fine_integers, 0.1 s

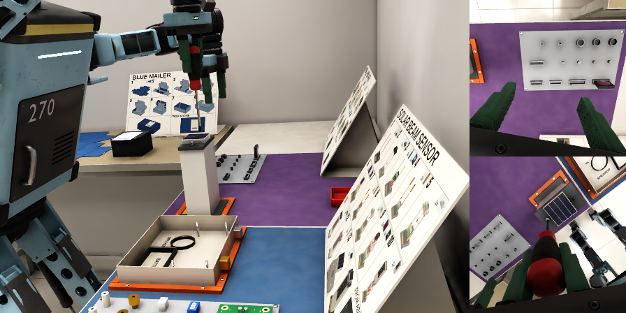R 419 94 351, -2 2 -100, -46 -89 -1, 29. L 408 324 243, 1 1 -100, 25 97 1, 76. Base. Camera 723 -927 428, -21 94 -28, 98 19 -9
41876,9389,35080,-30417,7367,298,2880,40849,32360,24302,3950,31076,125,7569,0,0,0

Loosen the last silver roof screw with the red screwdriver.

41864,9436,34965,-28050,13908,238,31,40820,32345,24288,3951,31073,125,7569,-3,0,0
